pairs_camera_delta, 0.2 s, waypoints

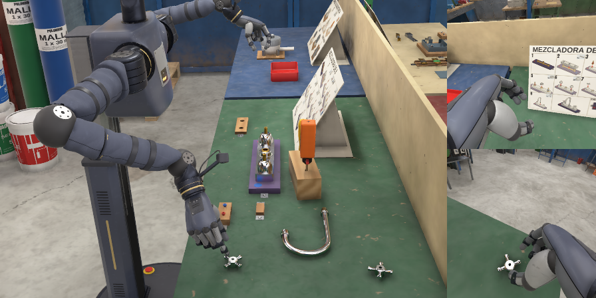R 4 229 1301, 47 79 39, 2 43 -90, 27, tips 15 18 124, 15 76 125, 6 44 74, -10 40 66, -22 40 60. L 142 -396 2081, 24 97 -4, -92 22 -32, 38, tips 15 -21 124, 23 -74 125, 6 -73 126, -10 -41 66, -21 -39 60. Base. Camera 838, -6 -90 -43

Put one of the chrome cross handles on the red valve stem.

R: position x=+7 y=+15 z=+8 rotation rx=+0.1 ry=+1.3 rz=+0.7 grip=+1 thumb thumb_x=+0 thumb_y=+0 thumb_z=+0 middle middle_x=+0 middle_y=-1 middle_z=+0 ring ring_x=+0 ring_y=+0 ring_z=+0 little little_x=+0 little_y=+0 little_z=+0 | L: position x=+1 y=+0 z=+0 thumb thumb_x=+1 thumb_y=+0 thumb_z=+0 ring ring_x=+0 ring_y=+0 ring_z=-1 little little_x=+1 little_y=+0 little_z=-1 | base forward=+0 left=+0 turn_left=+0.0
